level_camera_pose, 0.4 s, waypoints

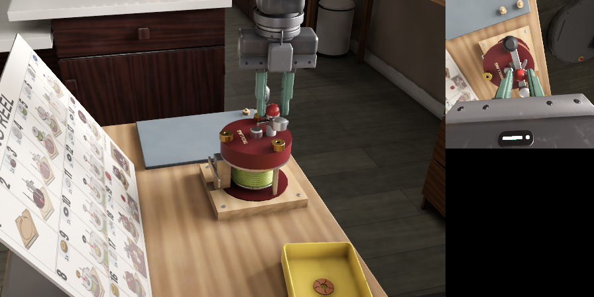R 82 356 697, 0 100 0, 100 0 5, 26. Camera 515, 0 53 85, 100 -1 0
R520589424500600500600500505026

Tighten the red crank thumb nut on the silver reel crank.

R520589424500600500551500586026
